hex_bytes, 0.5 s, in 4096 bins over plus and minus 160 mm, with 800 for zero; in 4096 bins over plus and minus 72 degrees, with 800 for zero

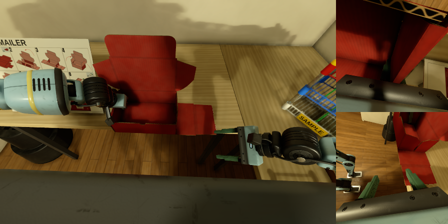R 182 472 186, -70 66 28, -3 -41 91, 74. L -214 508 378, 2 91 41, -100 0 4, 9. Base. Head 2 56. Camera 1334, 0 83 57, 100 0 0

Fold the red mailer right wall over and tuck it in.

513596AFB7E57E394E5358047FF80C800800800ED6800800800800800
